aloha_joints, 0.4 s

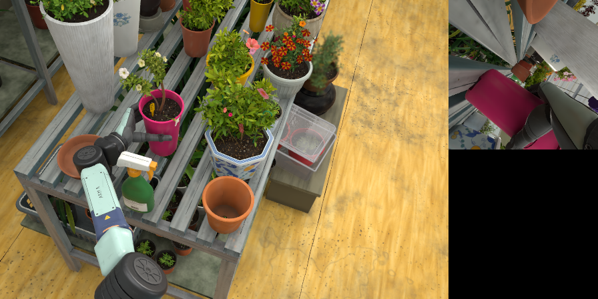R joints 18 85 -42 30 -52 56 15, 617 -565 112, -66 -75 -5, 75 -65 -7, 96, tips 15 -16 122, 21 106 124, 4 103 126, -12 102 122, -28 103 103. Camera 172 61 1053, 22 -55 -81, -88 -48 8
[0.306, 1.475, -0.726, 0.523, -0.900, 0.985, 0.268, 1.00, 0.015, -0.016, 0.122, 0.021, 0.106, 0.124, 0.004, 0.103, 0.126, -0.012, 0.102, 0.122, -0.028, 0.103, 0.103]

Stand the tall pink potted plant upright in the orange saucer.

[0.306, 1.474, -0.726, 0.525, -0.900, 0.983, 0.269, 0.96, 0.015, 0.000, 0.125, 0.021, 0.100, 0.125, 0.004, 0.099, 0.125, -0.012, 0.100, 0.122, -0.028, 0.102, 0.103]
